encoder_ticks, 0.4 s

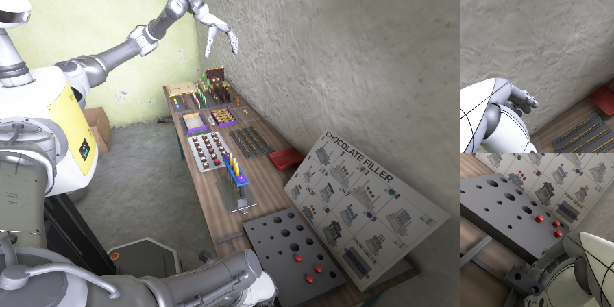R joints 73 92 -112 109 -149 21 -100, 492 -477 30, 0 0 -100, 100 0 0, 18, tips 16 33 134, 26 68 135, 7 68 135, -11 44 65. L joints 80 65 -42 112 73 -97 59, 656 248 473, 0 0 -100, -100 0 0, 104, tips 9 10 133, 25 -112 135, 6 -113 135, -11 -113 131. Torso joints 744. Base. Camera 371 -698 697, 24 76 -60, 94 -33 -4
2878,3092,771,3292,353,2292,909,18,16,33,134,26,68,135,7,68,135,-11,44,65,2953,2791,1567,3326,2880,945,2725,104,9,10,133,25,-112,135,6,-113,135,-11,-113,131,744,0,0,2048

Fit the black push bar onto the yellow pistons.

2969,3084,783,3382,448,2423,867,3,18,60,124,24,54,130,6,54,129,-11,45,61,2953,2791,1567,3326,2879,945,2724,104,9,10,133,25,-112,135,6,-113,135,-11,-113,131,744,0,0,2048
